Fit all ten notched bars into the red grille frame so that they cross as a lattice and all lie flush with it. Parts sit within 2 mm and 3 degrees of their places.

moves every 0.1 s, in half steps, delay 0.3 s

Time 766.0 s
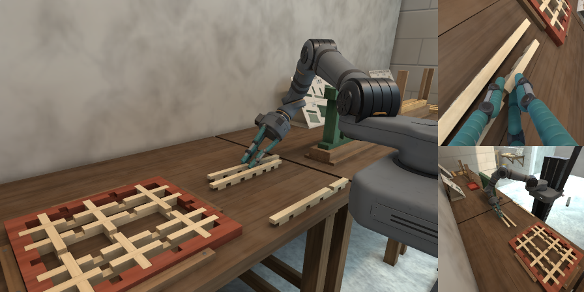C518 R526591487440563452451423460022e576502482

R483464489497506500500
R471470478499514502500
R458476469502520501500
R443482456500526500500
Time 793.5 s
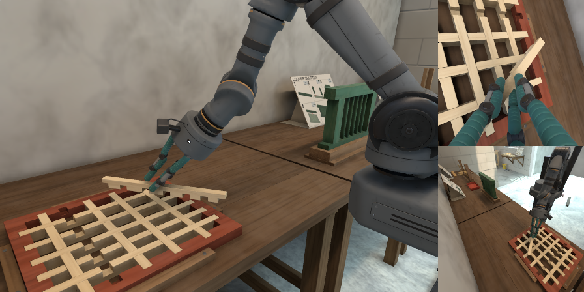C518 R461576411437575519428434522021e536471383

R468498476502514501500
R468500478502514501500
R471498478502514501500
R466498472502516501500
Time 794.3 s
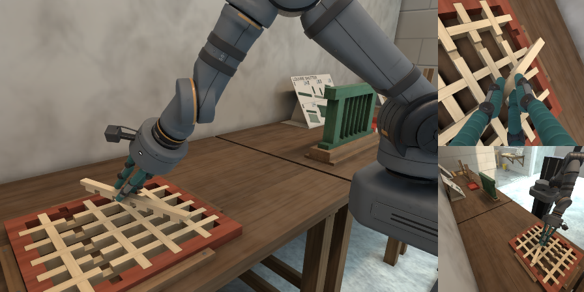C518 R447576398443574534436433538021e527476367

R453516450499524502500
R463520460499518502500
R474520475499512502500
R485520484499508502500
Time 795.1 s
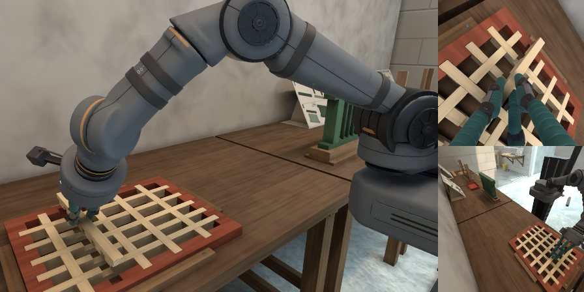C518 R430582381455575549449434555021e511493355

hold
hold
R500500500
hold
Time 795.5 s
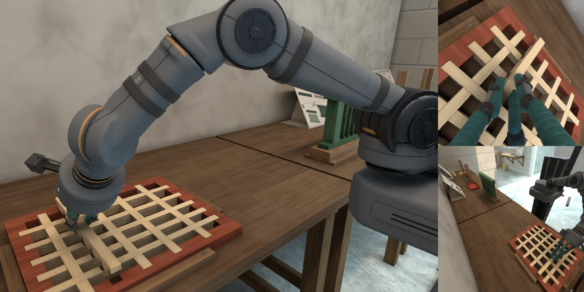C518 R429584381455575549450434555021e510494354

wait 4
R500504500502500501500
R503506500500502503500
R503508500500502503500
R502510501
R499510502
R499508502
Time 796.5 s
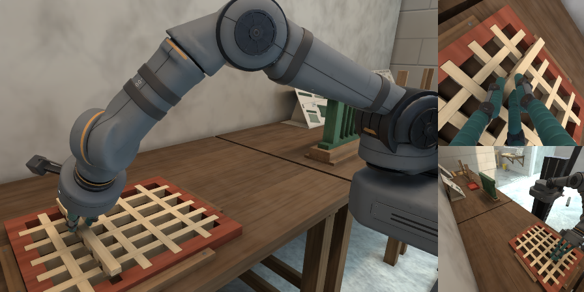C518 R430585381454574549451433556021e510495354

R501506498
R503508497
R501510498
R500510500
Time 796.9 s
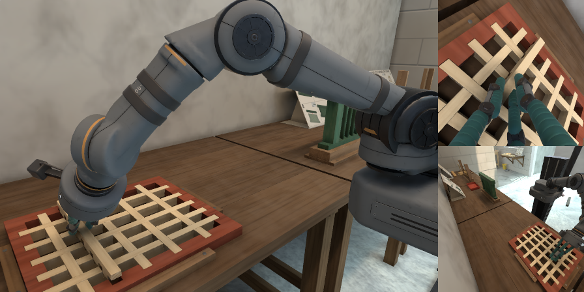C518 R430587381454574549451433555021e510496354

R498508499
R498506499
R500504500
R502504501
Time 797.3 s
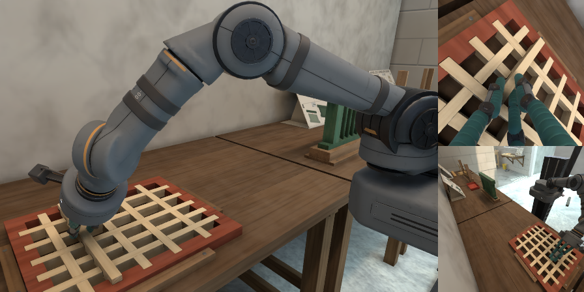C518 R430589381454574549451433555021e509497353

R502506501
R500508500
R500510500
R500510500
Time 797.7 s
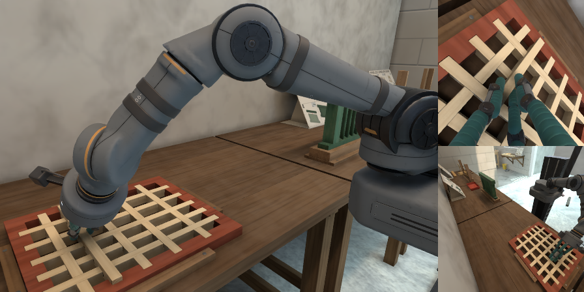C518 R430590381454574549451433555021e509498353

R500508500
hold
hold
hold
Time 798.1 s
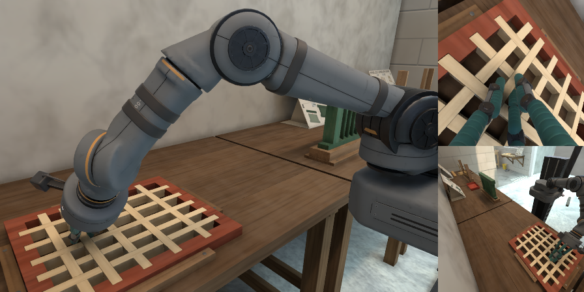C518 R430592381454574550451433555021e508499353

hold
hold
hold
hold
R500504500500500500510
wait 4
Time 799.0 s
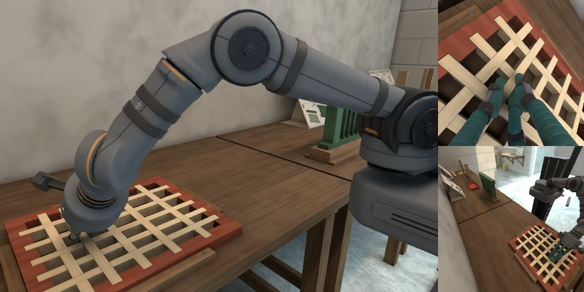C518 R430592381454574549451432556024e508499353

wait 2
R500488500
R500476500
R500462500
R500456500
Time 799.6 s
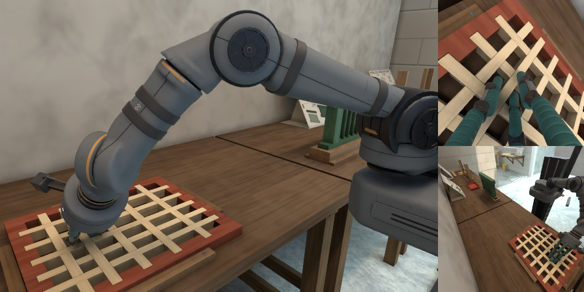C518 R430592381454574549451433555031e508500353

R506468500
R511484499500500500540
R516482500500500500540
R521472500501500498540
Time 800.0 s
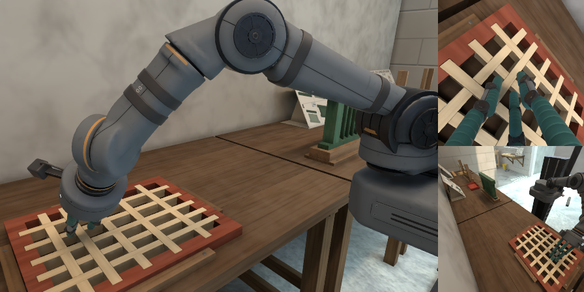C518 R430585381454574549451432555031e510495353

R527456499501500498540
R529444496500500500540
R530438499500500500538
R530440499
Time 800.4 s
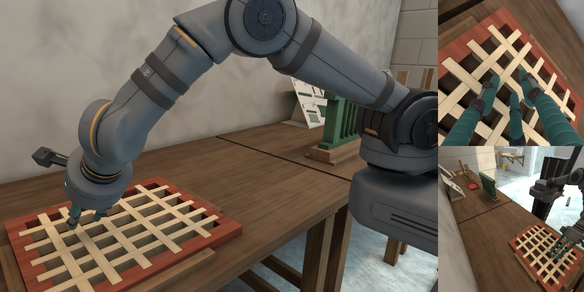C518 R433580381454574549451432555043e513490353

R527452499
R524464499
R518480500
R514492499501500498500
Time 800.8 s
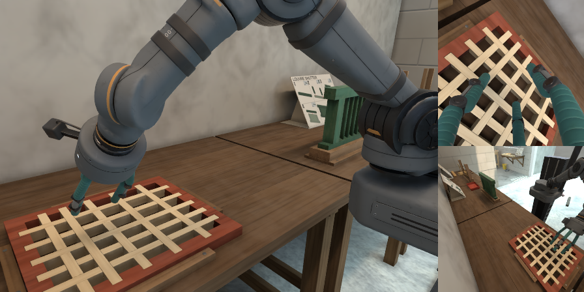C518 R439567380453573549451432555079e521479354

hold
hold
R500500500
hold
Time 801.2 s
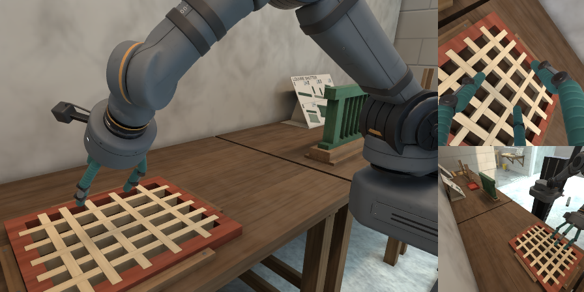C518 R444562380453574549451432555090e526474354

hold
hold
hold
hold
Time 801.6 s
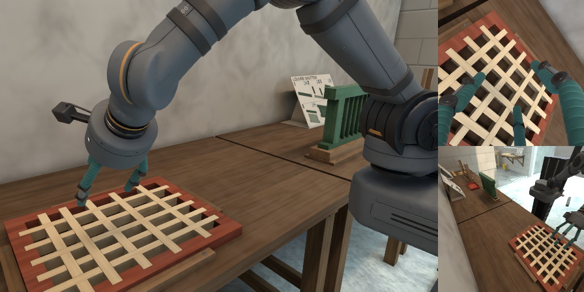C518 R444562380454574549451432554090e526474353

hold
hold
hold
hold
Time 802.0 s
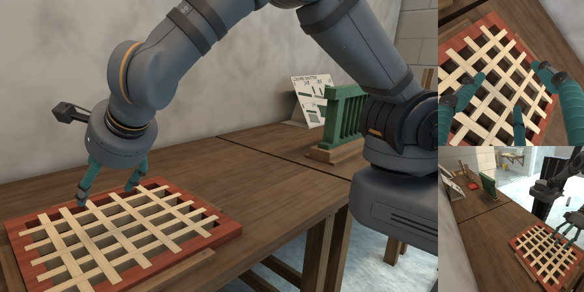C518 R444562380454574550451432554090e526474353

done
